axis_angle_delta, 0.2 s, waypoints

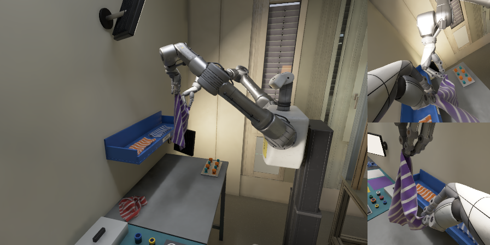R 608 -55 557, -13 34 -93, 91 42 3, 0, tips 18 46 135, 26 57 136, 5 51 135, -11 52 131. L 636 69 674, -1 3 -100, -12 99 3, 0, tips 18 -45 135, 25 -56 136, 7 -53 137, -11 -51 132. Base. Camera 216 1178 831, 31 -91 -28, -95 -32 -1

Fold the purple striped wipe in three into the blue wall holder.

right position: 0.2 -1.8 1.1; rotation: -0.83 -0.55 -0.13 4.0; thumb: 0.2 2.3 -1.0; index: -0.4 -1.5 -0.6; middle: 0.0 -0.6 -0.3; ring: 0.0 0.1 0.0
left position: -0.1 -0.8 0.0; rotation: -0.35 -0.10 0.93 9.1; thumb: 0.2 -2.2 -0.9; index: -0.3 1.6 -0.7; middle: -0.1 0.8 -0.5
base: 0.0 0.0 0.0
